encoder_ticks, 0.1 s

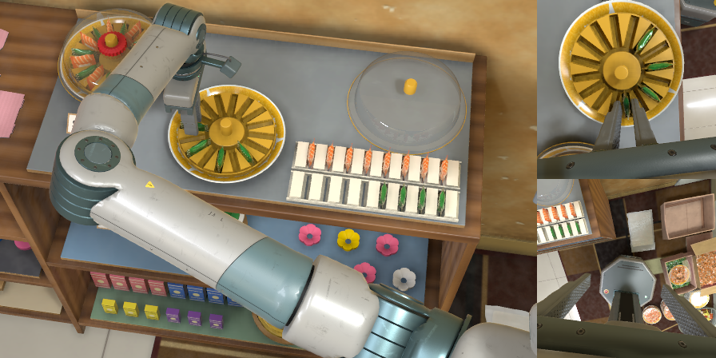R joints 114 5 -67 110 -59 103 -66, 356 64 1145, 0 0 -100, 0 -100 0, 128. L joints 27 105 -42 93 103 -75 -77, 375 733 885, 0 0 -100, -94 -33 0, 18. Torso joints 609. Base. Camera -352 167 2213, 44 25 -86, 47 -88 -1
3341,2105,1280,3304,1381,3216,1294,128,2350,3246,1574,3110,3221,1194,1167,18,609,0,0,2048

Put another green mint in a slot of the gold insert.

3341,2106,1281,3305,1381,3216,1294,128,2355,3259,1601,3112,3231,1162,1167,18,609,0,0,2048
